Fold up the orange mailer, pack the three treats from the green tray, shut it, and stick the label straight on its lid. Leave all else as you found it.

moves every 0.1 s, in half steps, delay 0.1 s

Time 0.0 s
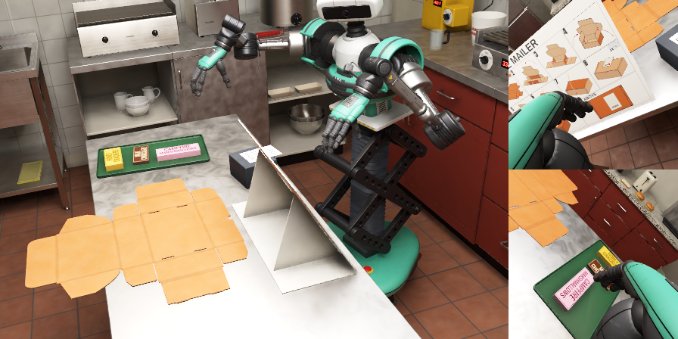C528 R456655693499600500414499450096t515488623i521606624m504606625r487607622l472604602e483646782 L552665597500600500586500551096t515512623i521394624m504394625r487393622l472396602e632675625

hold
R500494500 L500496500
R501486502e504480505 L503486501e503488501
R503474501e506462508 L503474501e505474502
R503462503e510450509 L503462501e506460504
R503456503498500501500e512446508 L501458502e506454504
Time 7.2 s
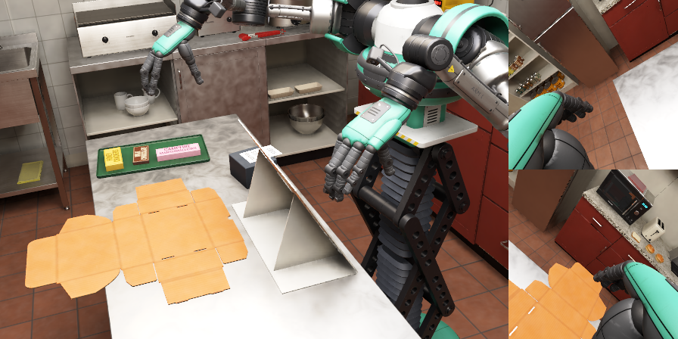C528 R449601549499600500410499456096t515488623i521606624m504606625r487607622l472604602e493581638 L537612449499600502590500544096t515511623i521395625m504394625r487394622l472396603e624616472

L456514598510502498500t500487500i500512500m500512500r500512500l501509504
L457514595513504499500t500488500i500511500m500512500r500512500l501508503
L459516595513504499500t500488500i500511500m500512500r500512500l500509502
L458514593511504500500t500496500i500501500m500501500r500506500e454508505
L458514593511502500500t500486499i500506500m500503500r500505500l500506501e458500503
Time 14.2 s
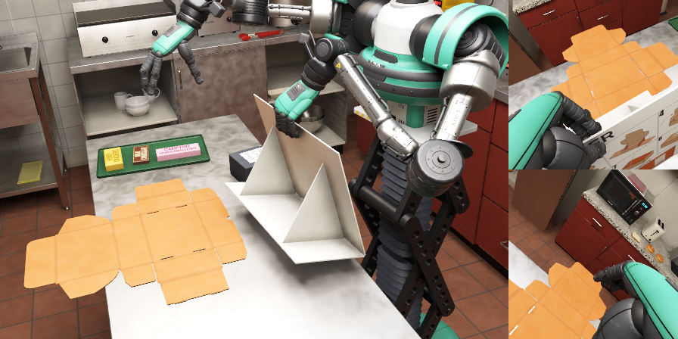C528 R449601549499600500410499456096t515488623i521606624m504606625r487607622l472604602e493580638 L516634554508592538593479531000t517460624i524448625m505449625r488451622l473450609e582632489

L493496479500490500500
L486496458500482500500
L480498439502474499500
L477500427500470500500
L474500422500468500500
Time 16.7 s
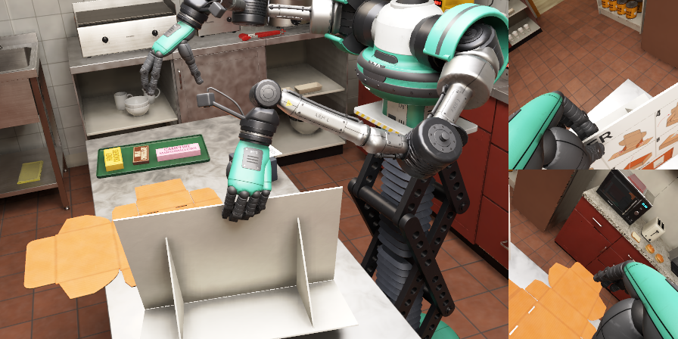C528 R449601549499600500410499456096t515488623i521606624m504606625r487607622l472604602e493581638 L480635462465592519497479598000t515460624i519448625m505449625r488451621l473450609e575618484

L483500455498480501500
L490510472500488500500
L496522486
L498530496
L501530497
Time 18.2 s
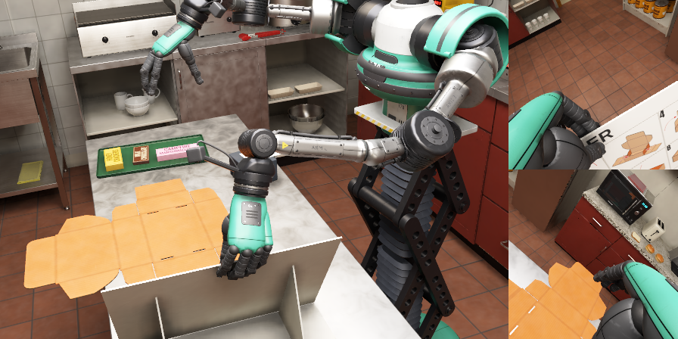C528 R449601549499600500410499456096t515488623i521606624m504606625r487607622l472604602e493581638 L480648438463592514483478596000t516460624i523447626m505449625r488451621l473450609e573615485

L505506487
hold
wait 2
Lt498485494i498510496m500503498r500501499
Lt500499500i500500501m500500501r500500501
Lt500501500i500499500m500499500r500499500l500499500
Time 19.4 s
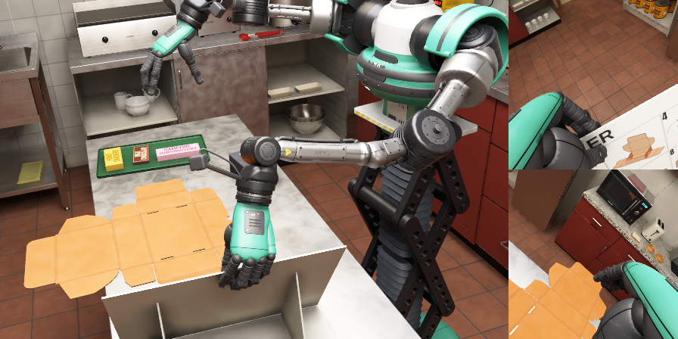C528 R449601549499600500410499456096t515488623i521606624m504606625r487607622l472604602e493581638 L481649435463592514483478596004t516465624i523444626m505446625r488448621l474447609e573615484

Lt499516500i499484500m500484500r500486500l499485501
Lt500509501i499487501r500490500
Li499494500m500493500r500494500l500491500
Ll500494500
Lt500499500
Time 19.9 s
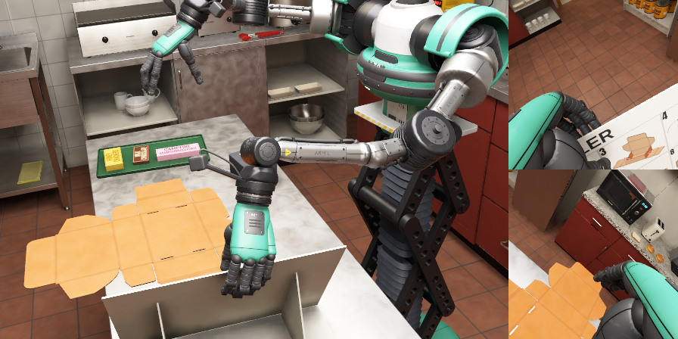C528 R449601549499600500410499456096t515488623i521606624m504606625r487607622l472604602e493581638 L481649435463592514483479596036t515480624i522428625m505429625r488429621l472429610e573615485

hold
L501488497t500504500i500496500m499495500r500495500l500495500
L503468488t500505500i500495500r500494500l500494500
L505450482m500495500
L506442480t500508500i500492500m500492500r500492500l500492499
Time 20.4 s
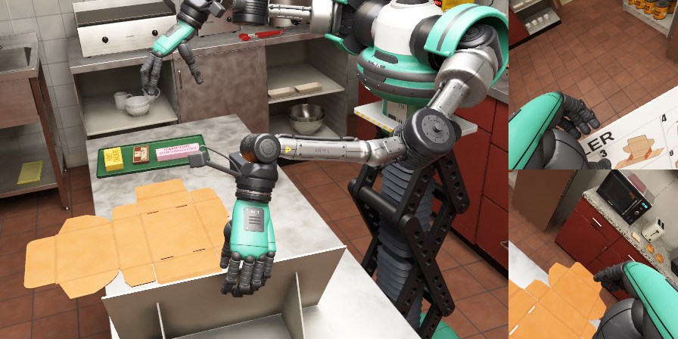C528 R449601549499600500410499456096t515488623i521606624m504606625r487607622l472604602e493581638 L481646434463592514483479596043t515482624i521424626m504424625r488424622l472422610e573613484

L506430480t500509500i500492500m500492500r500492500l501495500
L507414482
L501418502497506499500t500502500i500499500m500499500r500499500l500499500
L488440538496520500500t500505500i499495500m500495500r500495500l499494499
L481460565494530501500t500510500i499490500m500490500r500490500l499490497
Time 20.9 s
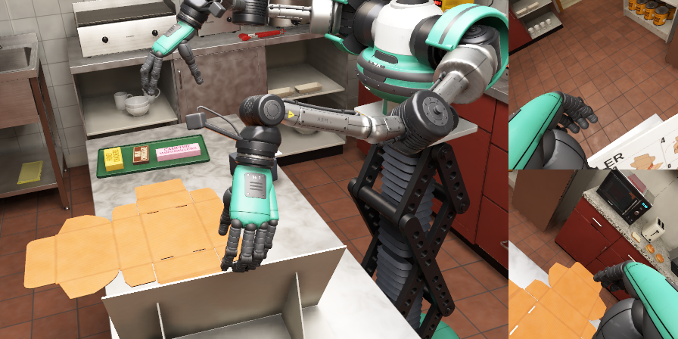C528 R449601549499600500410499456096t515488623i521606624m504606625r487607622l472604602e493581638 L482627430463592514485479597061t515491624i522416626m504415625r488415622l473415610e570604483

L478466575494534501500t500511500i500489500m500489500r500489500l500490497e513510494
L478466575492534501500
L480466574494534501500
L484474557496526500500
L491484528498514501500
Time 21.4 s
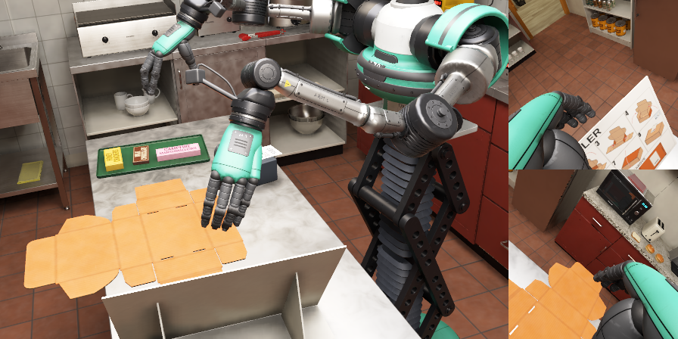C528 R449601549499600500410499456096t515488623i521606624m504606625r487607622l472604602e493581638 L477618449467593518514486598083t515503625i521404626m504404625r488404622l473403606e572606482

L499496507500504500500
hold
hold
hold
hold
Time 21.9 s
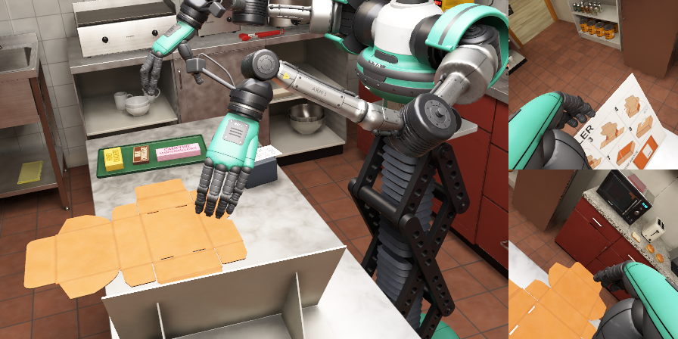C528 R449601549499600500410499456096t515488623i521606624m504606625r487607622l472604602e493581638 L476616452469593519520487597083t515503624i521404626m504404625r488404622l473403606e572606483

Lt500501500i499498500m500506500r500501500
Lt500504500i497495500m500526492r500518498l500508503
Lt500507499i495492499m501547471r501546481l503534502
Lt500508499i495493498m502543455r502553456l507556481
Lr502535450l505548456
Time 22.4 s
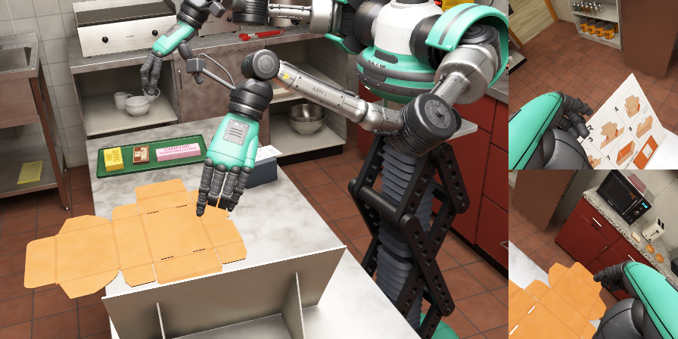C528 R449601549499600500410499456096t515488623i521606624m504606625r487607622l472604602e493581638 L476616452469593519520487597073t515508624i518397625m505442607r488438612l474426610e572606483

Lr502512468l504523455
Lm501502493r501501489l500502474
Lm500500495r500500498l499497491
Lm500500496r500500498l500499497
Lr500500496l500500497
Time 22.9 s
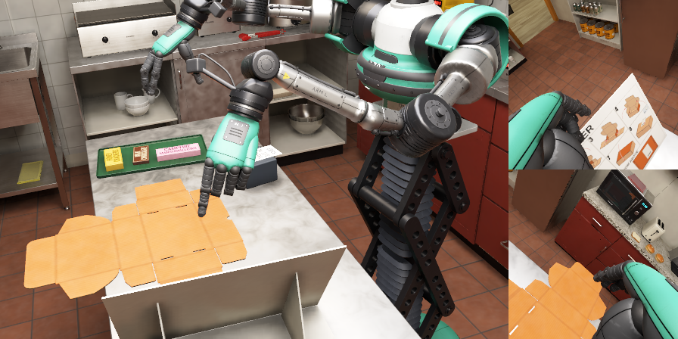C528 R449601549499600500410499456096t515488623i521606624m504606625r487607622l472604602e493581638 L476616452469593519520487597070t515512623i515397625m506456576r490460570l478461562e572606483

Rm500499500
Ri498500500m500488501r500494501l500499500
Ri496500500m500457488r500467498l502482507
Ri495500500m502442464r502438474l505451500
Rm502456454r502444453l507437475
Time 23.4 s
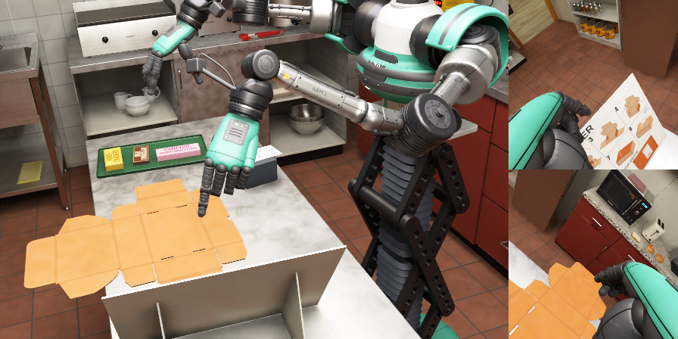C528 R449601549499600500410499456088t515488623i518605624m504577621r487585622l473594607e493581638 L476616452469593519520487597070t515512623i515397625m506456575r490460567l479461560e572606483

Ri498500500m502480465r503468451l505456455
Rl503483458
Rm500498493r500499490l500499479
Rm500499495l501500496
Rr501500498l501500498
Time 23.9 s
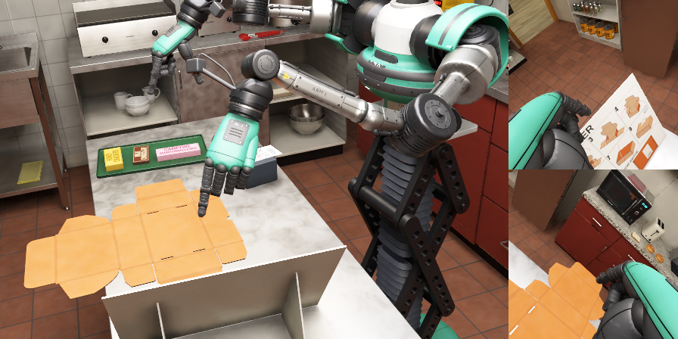C528 R449601549499600500410499456072t515488623i516605624m506544577r490539570l478538562e493581638 L476616452469593519520487597070t515512623i515397625m506456575r490460567l479461560e572606483

hold
R502500499r500500498l500501498
R508504492497498497500
R517508484494494492500r500501499
R526512474491492489500r500501499e500504500
R535516465487490486500e501500502
